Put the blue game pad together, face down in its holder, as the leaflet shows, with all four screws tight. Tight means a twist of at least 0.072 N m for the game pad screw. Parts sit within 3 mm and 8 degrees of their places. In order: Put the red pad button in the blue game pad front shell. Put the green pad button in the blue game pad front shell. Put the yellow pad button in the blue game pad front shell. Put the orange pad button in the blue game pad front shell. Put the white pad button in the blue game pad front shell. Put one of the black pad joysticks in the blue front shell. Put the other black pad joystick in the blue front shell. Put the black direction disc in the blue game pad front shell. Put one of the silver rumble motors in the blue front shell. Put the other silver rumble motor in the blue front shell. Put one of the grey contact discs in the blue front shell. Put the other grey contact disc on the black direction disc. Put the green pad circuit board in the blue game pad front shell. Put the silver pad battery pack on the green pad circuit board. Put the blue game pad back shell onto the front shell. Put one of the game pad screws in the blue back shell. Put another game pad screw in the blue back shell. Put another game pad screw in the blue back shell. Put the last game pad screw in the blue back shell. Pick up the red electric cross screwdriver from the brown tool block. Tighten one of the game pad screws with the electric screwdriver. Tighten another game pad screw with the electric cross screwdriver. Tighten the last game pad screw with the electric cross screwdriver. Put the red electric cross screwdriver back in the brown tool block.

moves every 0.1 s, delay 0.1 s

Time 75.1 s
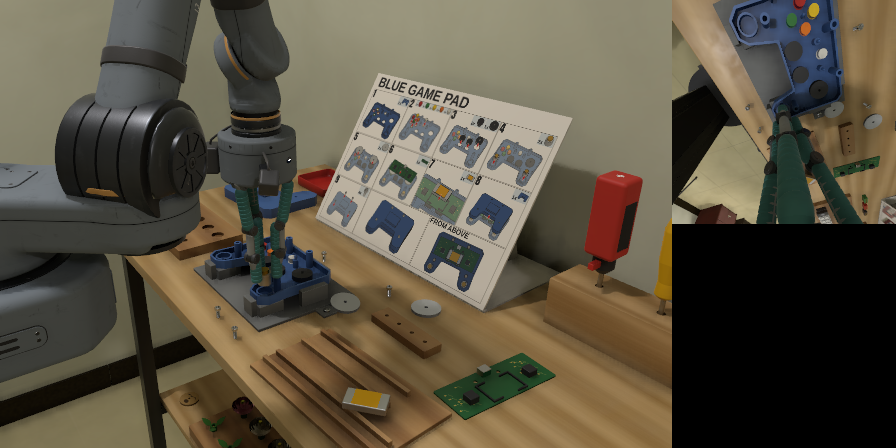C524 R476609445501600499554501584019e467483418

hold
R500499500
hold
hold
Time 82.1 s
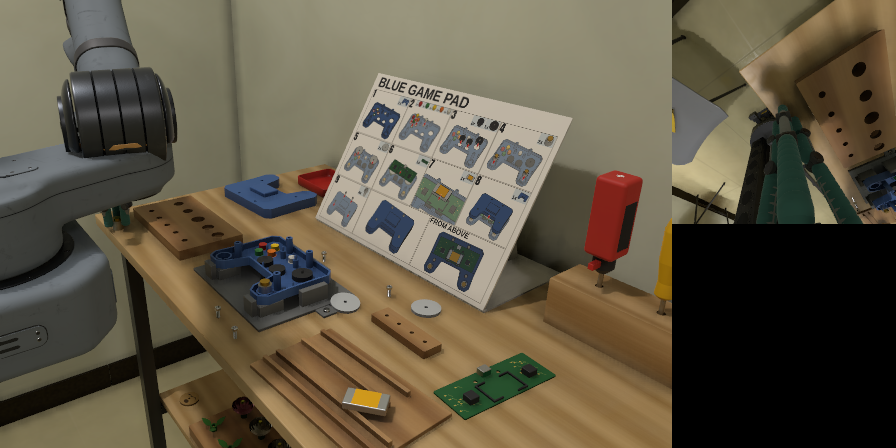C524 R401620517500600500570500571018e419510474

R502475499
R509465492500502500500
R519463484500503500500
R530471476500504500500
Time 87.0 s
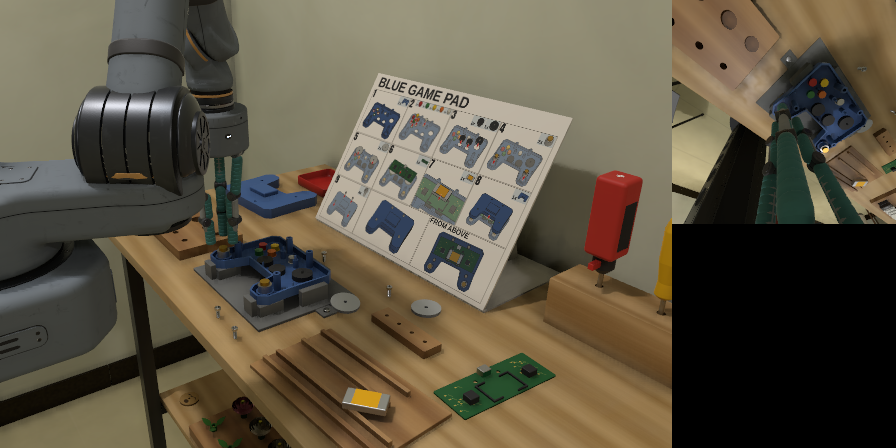C524 R457606473500600500583499556024e456486434

R500493500
hold
hold
hold
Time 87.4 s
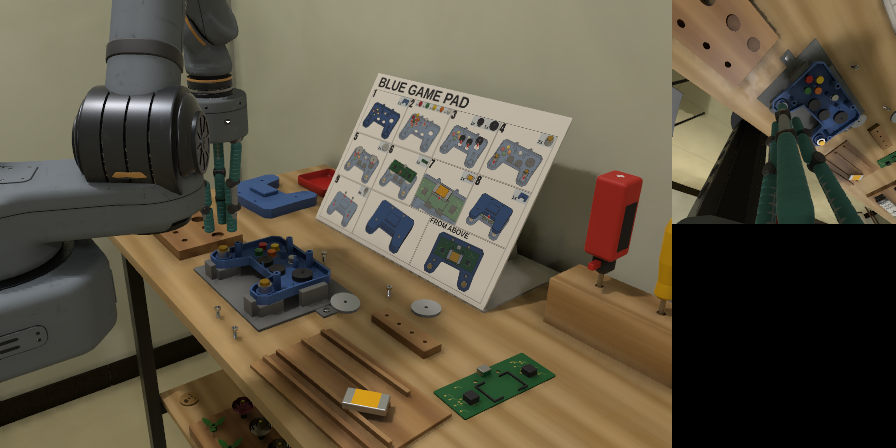C524 R457602473500600500583500555024e456484432

B500502495
B500508481
B500515462
B500521449
B499522448
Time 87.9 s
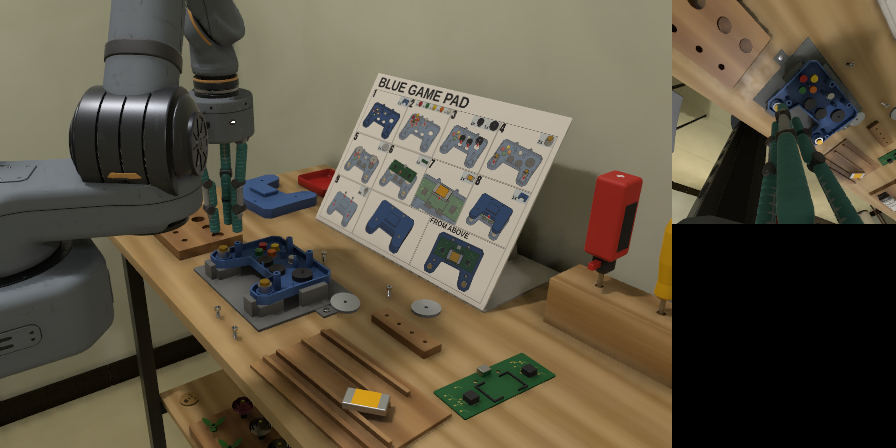C524 R461602472500600500586500551024e457484432

B498518457
B499510474
hold
hold
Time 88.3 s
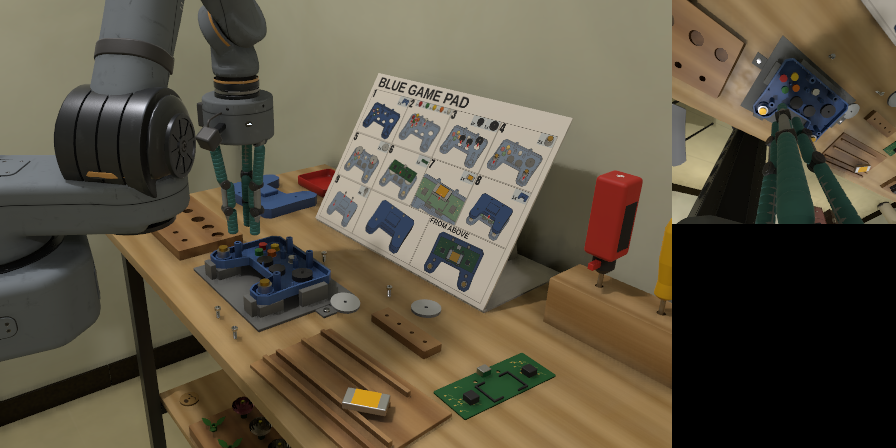C524 R467602471500600500592500540024e459484431

hold
hold
hold
hold
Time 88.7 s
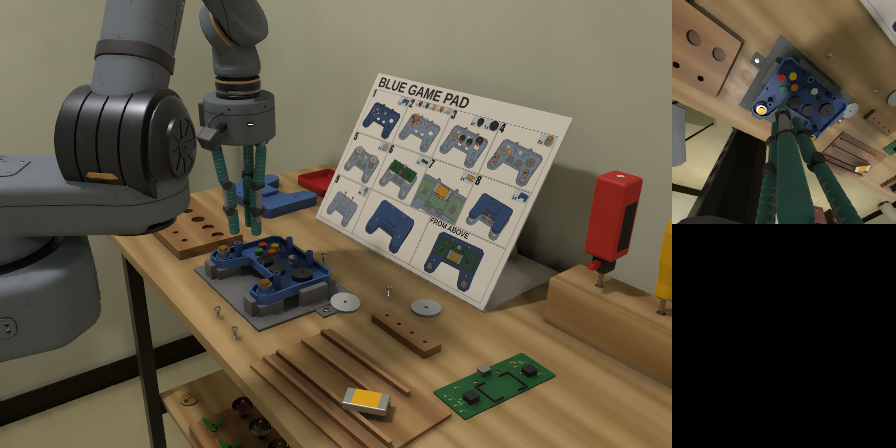C524 R467602470500600500592500540024e459484430

hold
R500493500
R503486498500501500540
R515484491501503501540
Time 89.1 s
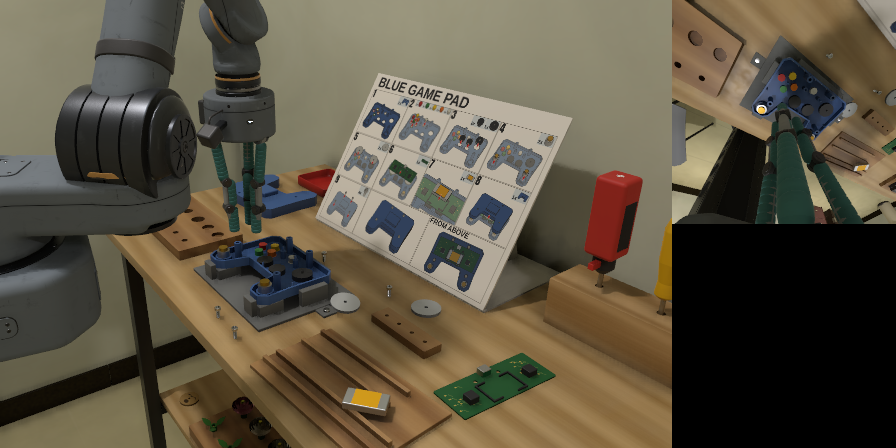C524 R468600470500600500592500540024e459484430

R530487482501505502540
R541492476502507503540
R545497474502508503540
R546501473502508502535
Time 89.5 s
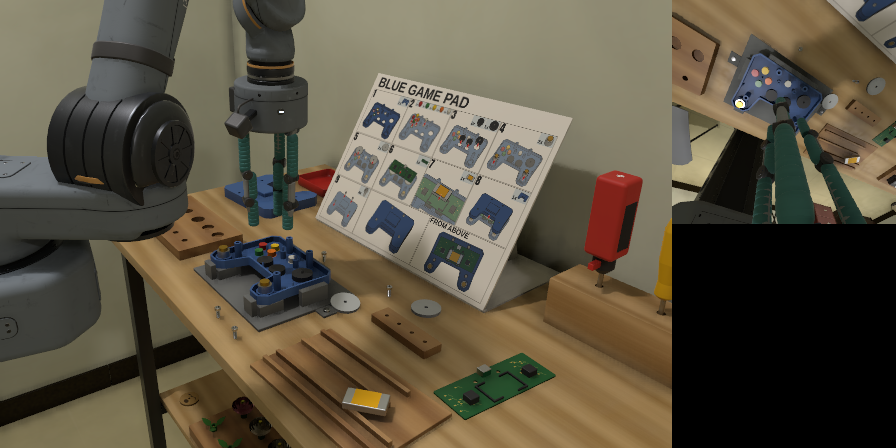C524 R481595462497600503595502532048e463482421

R545504474502508502500
R543512475502508502500
R540521477503508502500
R529530484503507501500
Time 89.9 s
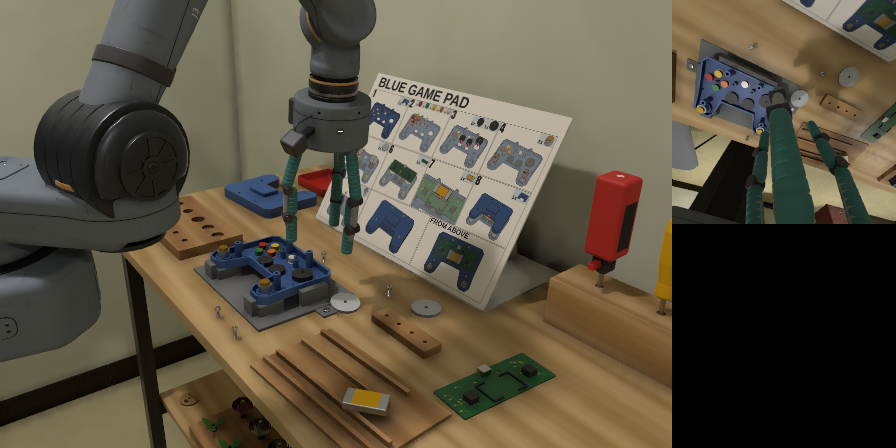C524 R500599451494600506598505521078e474484414

R518535491502506500500
R507530497501504500500
R501521501
R499511501500501499500
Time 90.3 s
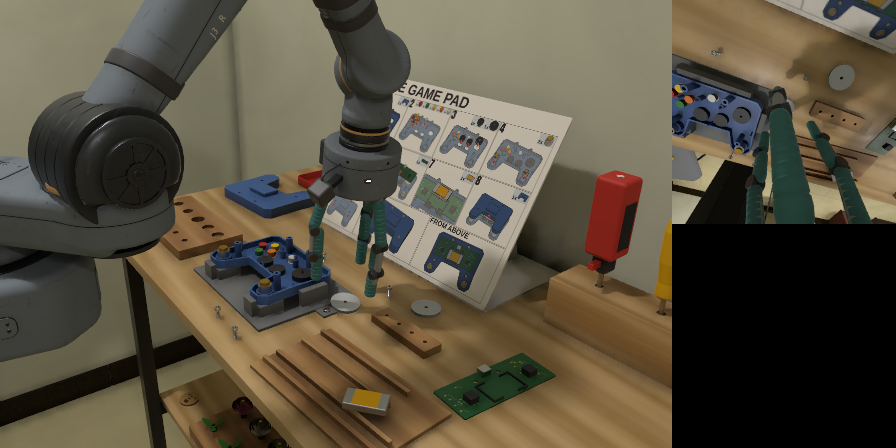C524 R507612447492599509599506513078e484491414

hold
hold
hold
hold
hold
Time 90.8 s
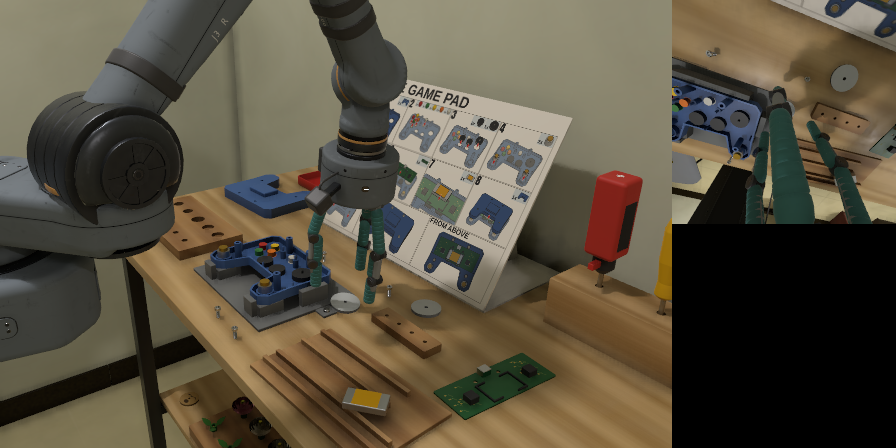C524 R506614448493599509599505512078e485493416

hold
R499505500501499500472
R498510500501498500500
R498512500500498500500
R499511500500498500500
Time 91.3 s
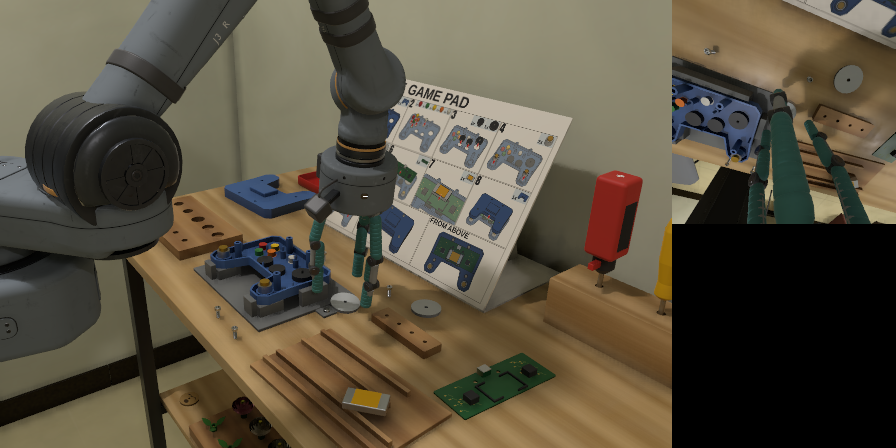C524 R505616448493599510599506514067e486494416

R501516501
R504520501
R506521502
R503502502500500500500
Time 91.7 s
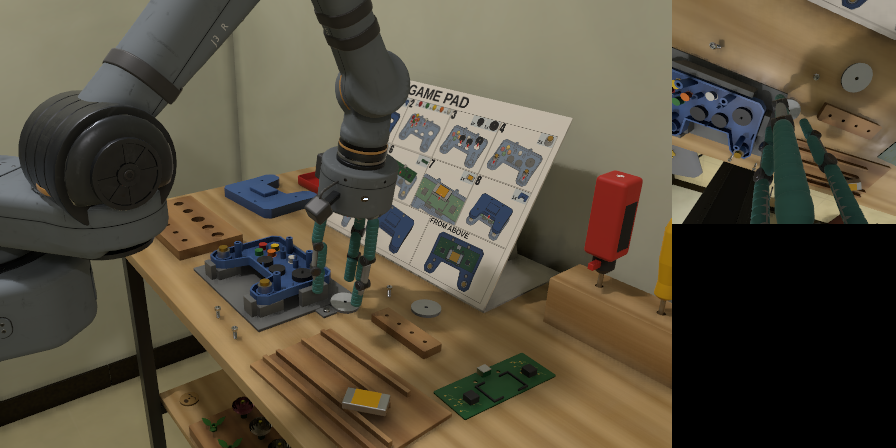C524 R504616447488599511598510516053e488495416

R503502502499500500500
hold
hold
hold
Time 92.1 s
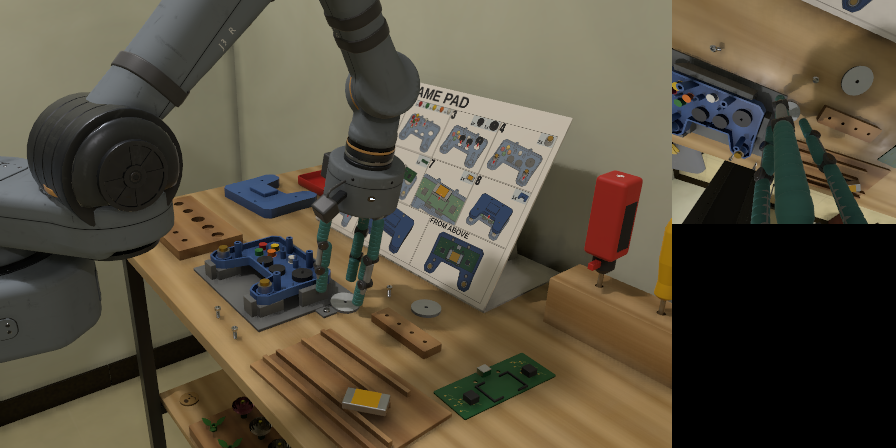C524 R504616448486598511598512516050e488496416

R501502499500500498500
R503501497500498495500
R505500495499496492500
R504502496499497493500
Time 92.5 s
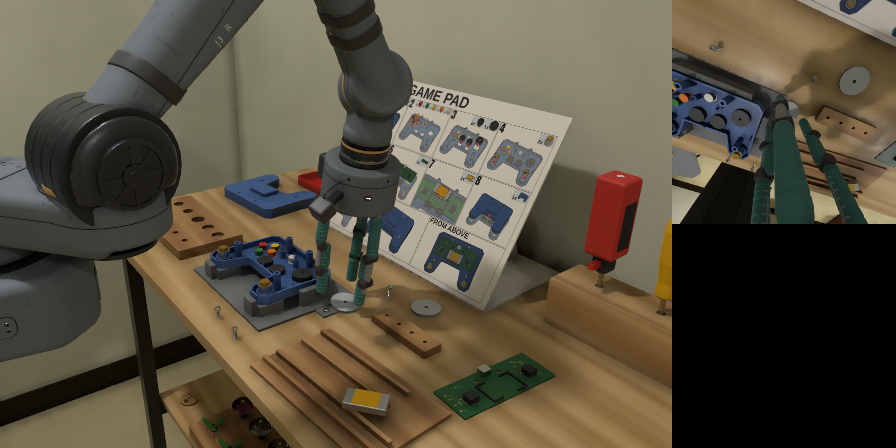C524 R505616447490599510598508518050e487495416

R501504500
R500508501
R500510501
R500509501
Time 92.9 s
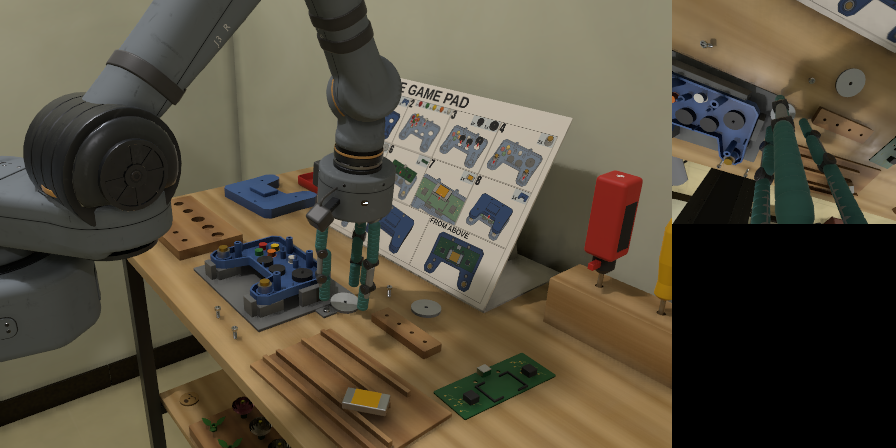C524 R506619447495599510598503520050e486495417

R500508501
R499506501500501500500
R499505501500501500483
hold
